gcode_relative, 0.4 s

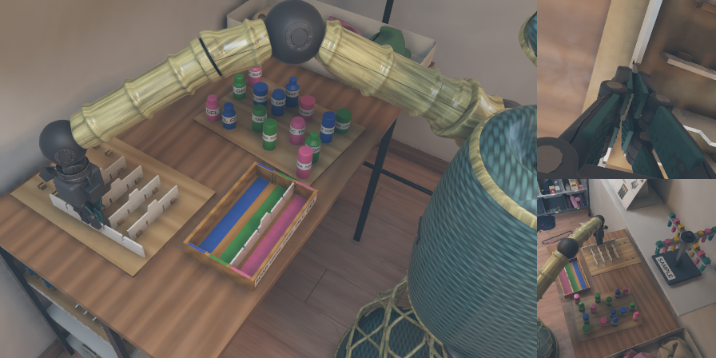R 904 142 868, 0 1 -100, -24 -97 -1, 3. Camera 362 663 1726, 17 -65 -74, -96 -29 3

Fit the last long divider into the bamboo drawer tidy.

G91 G1 X-33.4 Y-15.4 Z37.7 A0.0 B-0.1 C9.7 S0.0
